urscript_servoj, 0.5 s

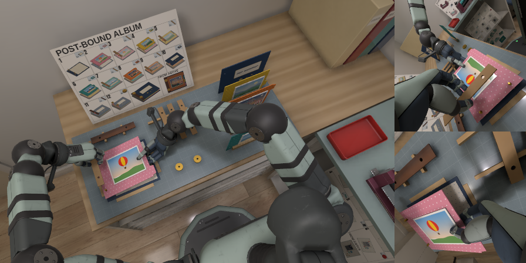R joints 128 -14 26 84 -31 -28 124, 456 187 76, -17 96 -20, 2 -20 -98, 0, tips 13 33 104, 18 46 106, 3 46 105, -10 48 103. L joints 149 39 5 85 3 -71 -106, 480 320 136, -1 0 -100, -1 100 0, 16, tips 13 -25 104, 20 -54 105, 5 -54 105, -9 -36 48. Torso joints 637. Base. Camera 154 119 952, 33 -15 -93, -40 -92 1
servoj([2.2305, -0.2378, 0.4527, 1.4733, -0.5443, -0.4841, 2.1655]) # right
rq_move(255) # right
set_thumb([0.013, 0.033, 0.104]) # right
set_index([0.018, 0.046, 0.106]) # right
set_middle([0.003, 0.046, 0.105]) # right
set_ring([-0.010, 0.048, 0.103]) # right
servoj([2.6076, 0.6893, 0.0934, 1.4841, 0.0476, -1.2367, -1.8536]) # left
rq_move(203) # left
set_thumb([0.013, -0.025, 0.104]) # left
set_index([0.020, -0.054, 0.105]) # left
set_middle([0.005, -0.054, 0.105]) # left
set_ring([-0.009, -0.036, 0.048]) # left
set_torso([0.637])
set_base([0.000, 0.000, 0.0000])

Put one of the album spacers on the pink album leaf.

servoj([2.1961, -0.2270, 0.4921, 1.4710, -0.4582, -0.4934, 2.1157]) # right
set_thumb([0.014, 0.048, 0.098]) # right
set_index([0.017, 0.037, 0.102]) # right
set_middle([0.003, 0.041, 0.102]) # right
set_ring([-0.010, 0.047, 0.103]) # right
servoj([2.6100, 0.6889, 0.0935, 1.4838, 0.0483, -1.2386, -1.8528]) # left
rq_move(250) # left
set_thumb([0.013, -0.032, 0.102]) # left
set_index([0.020, -0.050, 0.104]) # left
set_middle([0.005, -0.051, 0.104]) # left
set_torso([0.636])
